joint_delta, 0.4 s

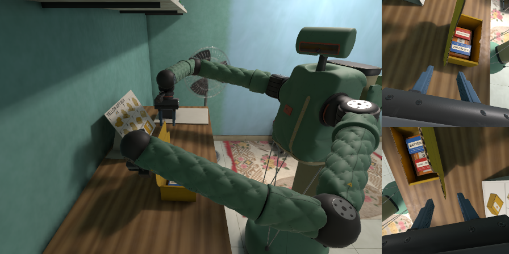R joints 101 45 -92 106 101 -84 -8, 765 -144 233, 5 16 -99, 94 -35 -1, 50. L joints 80 39 -66 79 111 -94 -68, 885 186 212, -21 -52 -83, -94 35 2, 50. Torso joints 583. Base. Camera 939 815 689, -26 -86 -44, -96 29 0

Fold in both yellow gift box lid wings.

R486498484509486529512480 L481500497522489524513480 B500500500
